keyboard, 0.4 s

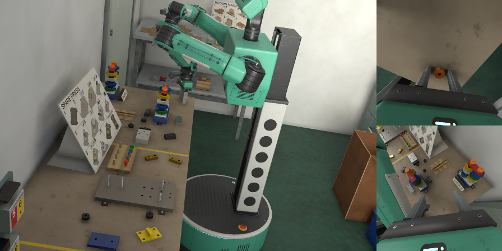R -40 669 2147, -28 82 -51, -88 0 48, 73. L 117 957 2165, 0 100 0, -28 0 96, 42. Base. Camera 1771, 7 46 89, 99 -15 0

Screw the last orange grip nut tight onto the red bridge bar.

L> w1 x40
